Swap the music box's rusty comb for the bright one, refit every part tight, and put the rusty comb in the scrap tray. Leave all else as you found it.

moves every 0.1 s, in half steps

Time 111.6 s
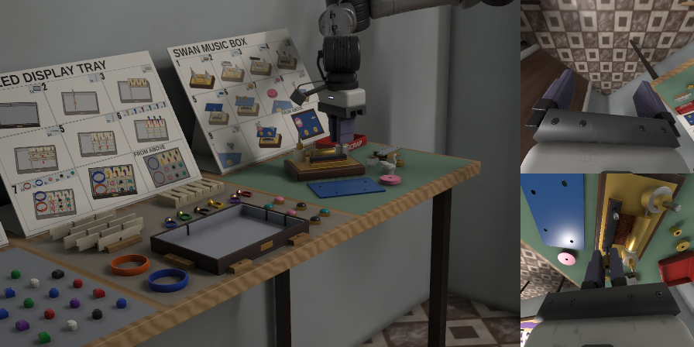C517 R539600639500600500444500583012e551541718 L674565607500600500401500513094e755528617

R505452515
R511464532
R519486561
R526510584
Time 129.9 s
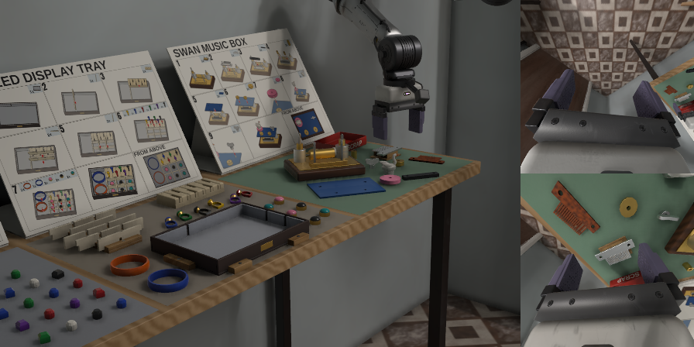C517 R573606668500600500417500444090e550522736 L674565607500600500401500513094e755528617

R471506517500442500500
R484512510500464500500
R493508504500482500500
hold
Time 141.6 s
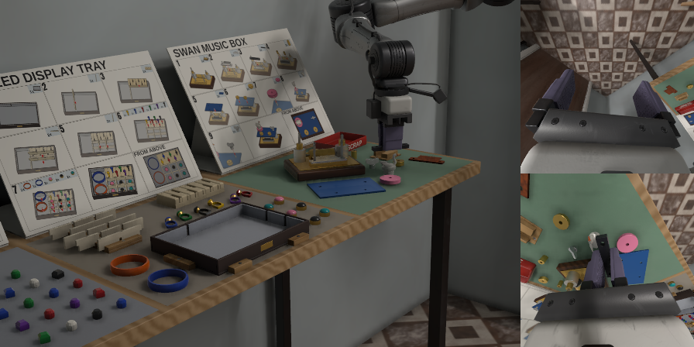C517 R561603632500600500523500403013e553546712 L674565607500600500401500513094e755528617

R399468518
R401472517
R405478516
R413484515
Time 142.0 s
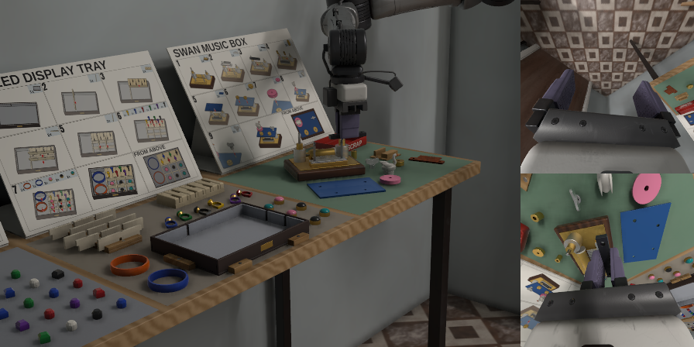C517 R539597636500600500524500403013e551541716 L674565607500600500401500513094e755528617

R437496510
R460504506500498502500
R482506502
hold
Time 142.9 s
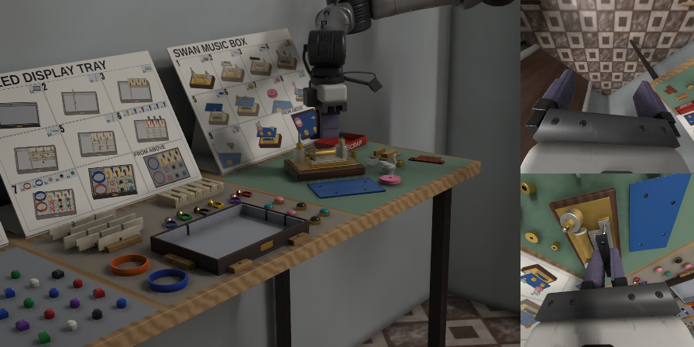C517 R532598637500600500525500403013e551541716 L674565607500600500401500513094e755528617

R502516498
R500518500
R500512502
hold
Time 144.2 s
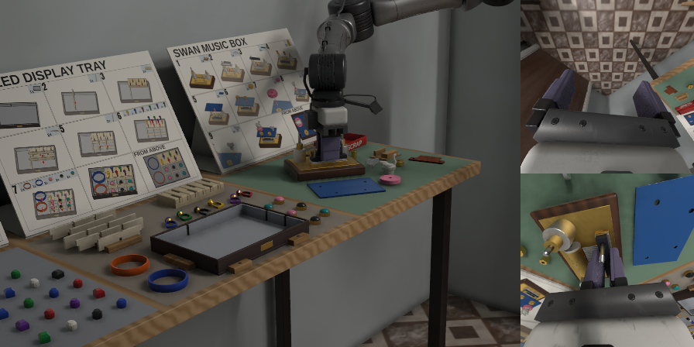C517 R532610637500600500525500403013e552545714 L674565607500600500401500513094e755528617

hold
hold
R500500500
hold
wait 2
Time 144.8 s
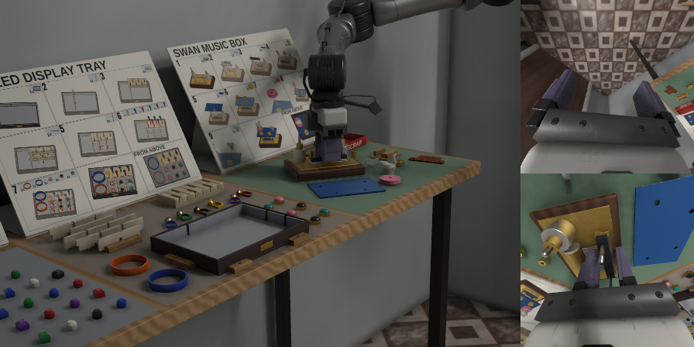C517 R532610637500600500525500403028e552546714 L674565607500600500401500513094e755528617

R500484500
R500464500
R498442500
R501432506500500500497
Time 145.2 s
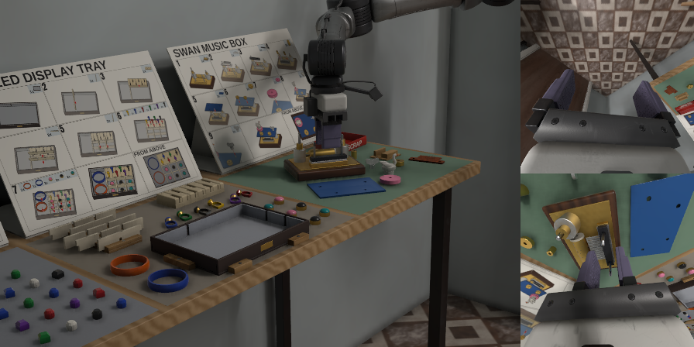C517 R532601637500600500525500403028e552543715 L674565607500600500401500513094e755528617

R517436529
R530448555500498500500
R541474577500494500500
R548498590502494500500
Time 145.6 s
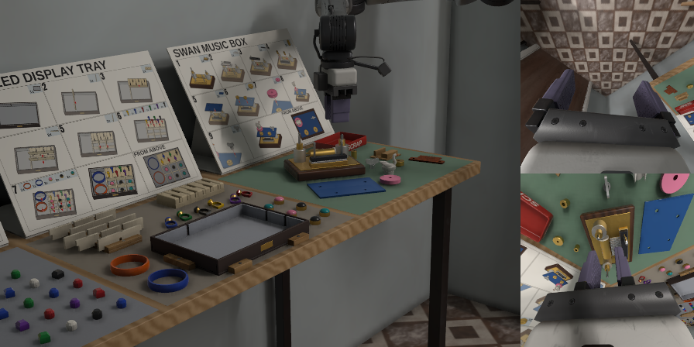C517 R539592650499600500527500404025e549531727 L674565607500600500401500513094e755528617

R550522591502494498500
R547544584500494498500
R537564568e505472532
R525572550502498498500
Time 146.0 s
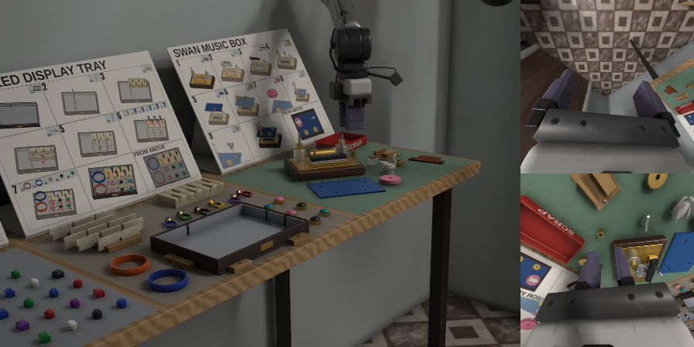C517 R548603666500600500530500405025e550519739 L674565607500600500401500513094e755528617

R516562525
R506544509
R500522502
hold
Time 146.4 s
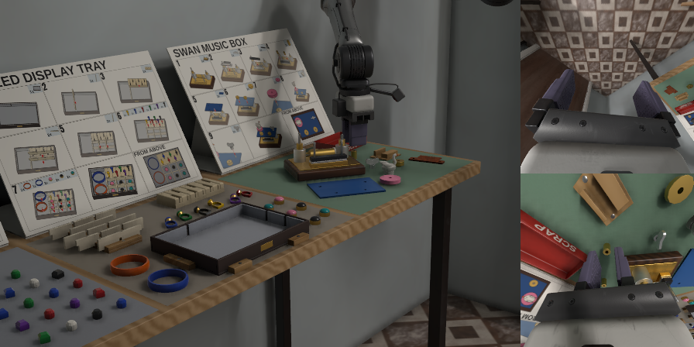C517 R549611669500600500531500405025e550521738 L674565607500600500401500513094e755528617

hold
hold
R500514500
R500526500
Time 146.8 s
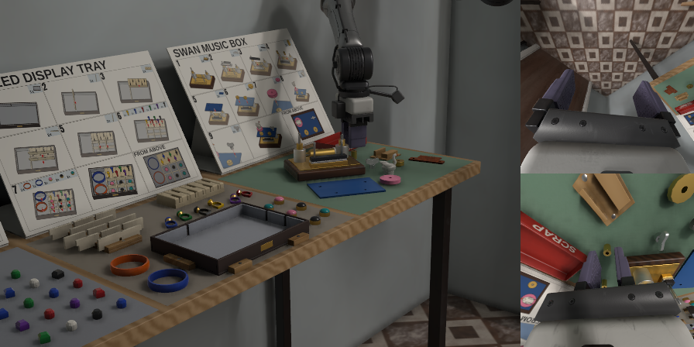C517 R549612669500600500531500405025e550522738 L674565607500600500401500513094e755528617

R500532500
R500532500
R500524500
R500516500
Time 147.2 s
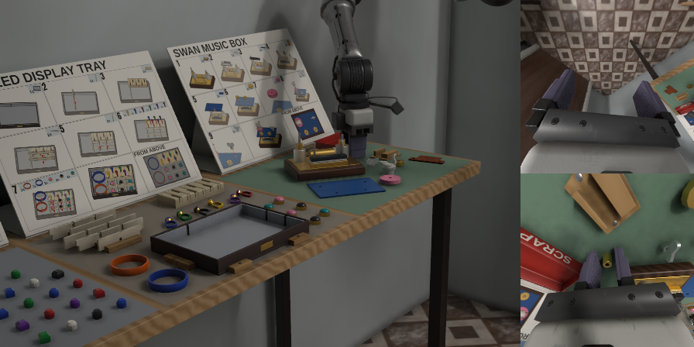C517 R549618669500600500531500405025e550525736 L674565607500600500401500513094e755528617

hold
hold
R500500500500500500475
hold
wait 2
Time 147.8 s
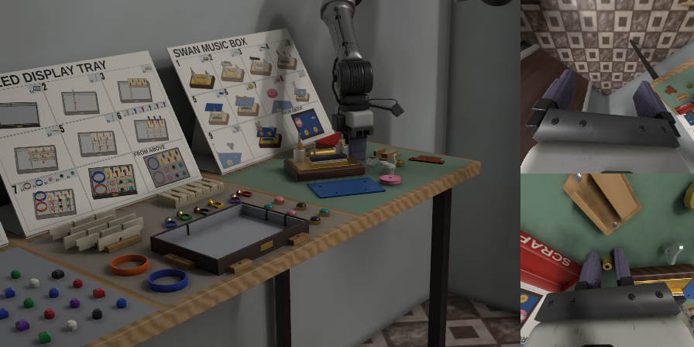C517 R549619669500600500531500405019e550526735 L674565607500600500401500513094e755528617

hold
hold
hold
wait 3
R500484500
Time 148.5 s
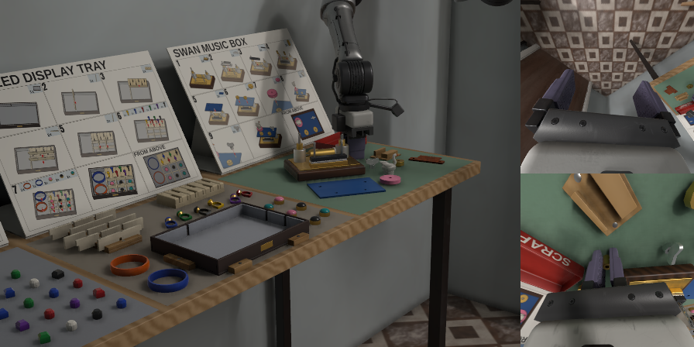C517 R549619669500600500531500405011e550526735 L674565607500600500401500513094e755528617

R500466500
R500444498
R497430495
R491426475
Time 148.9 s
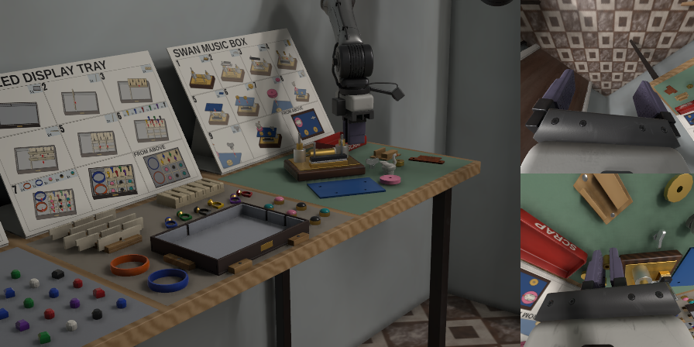C517 R549608668500600500531500405011e550520738 L674565607500600500401500513094e755528617

R484434452500500500500
R478450425
R472466410
R470482406
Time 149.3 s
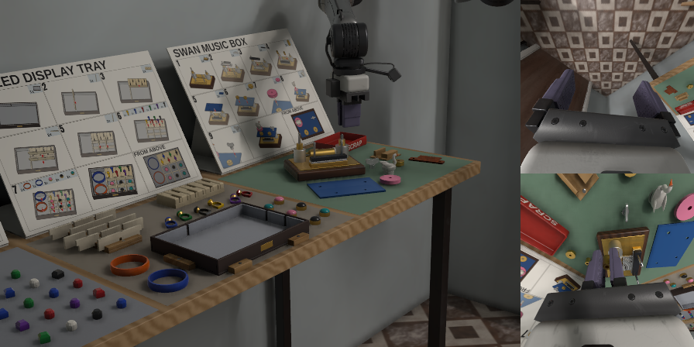C517 R544596654501600500531500405011e549527732 L674565607500600500401500513094e755528617

R471496414
R480508437
R488514462
R494512483
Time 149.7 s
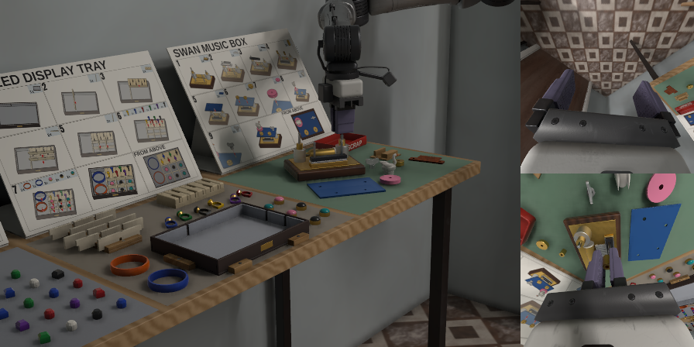C517 R540596640501600500531500405011e550539719 L674565607500600500401500513094e755528617

hold
hold
hold
R500506500
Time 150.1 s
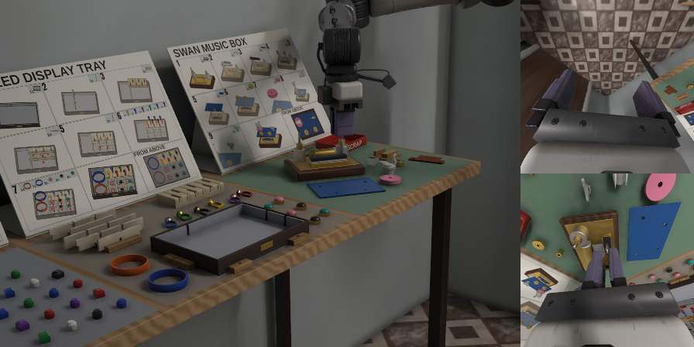C517 R539598639500600500531500405011e551539719 L674565607500600500401500513094e755528617

R498512500
R498516500
R500518500
R500512500
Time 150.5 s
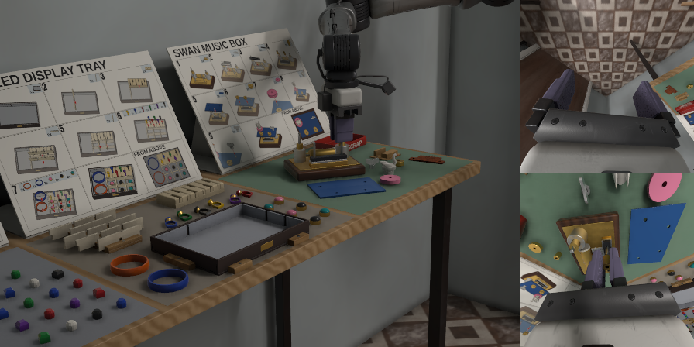C517 R539601639500600500531500405011e551540718 L674565607500600500401500513094e755528617

hold
hold
R500512500
R500522500
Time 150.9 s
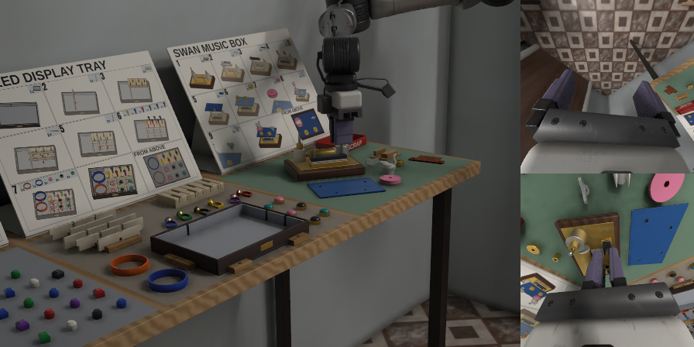C517 R539603639500600500531500405011e551541718 L674565607500600500401500513094e755528617

R500528502
R500524500
R500518500
R500512500500500500515
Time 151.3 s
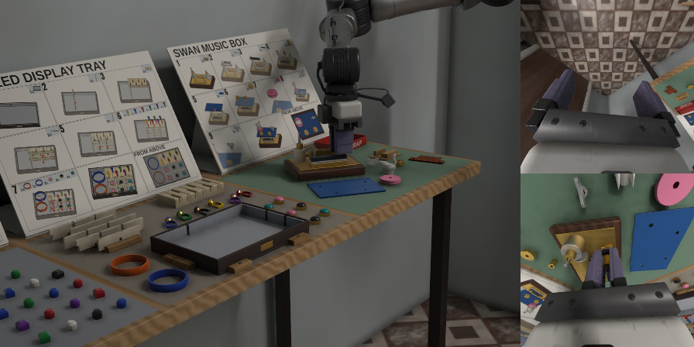C517 R539608639500600500531500405011e551543717 L674565607500600500401500513094e755528617

R500506500
hold
hold
hold
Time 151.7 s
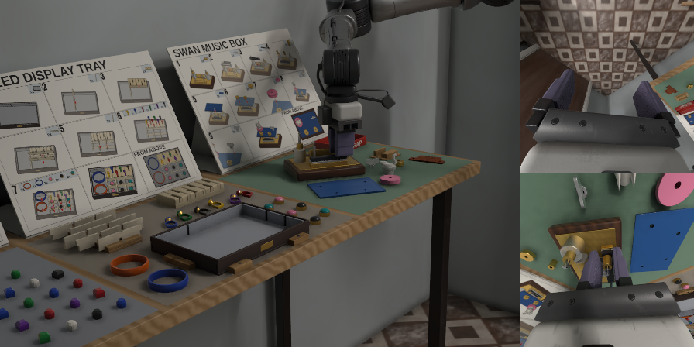C517 R539608639500600500531500405025e551543717 L674565607500600500401500513094e755528617

hold
hold
hold
R500488500
R500472500
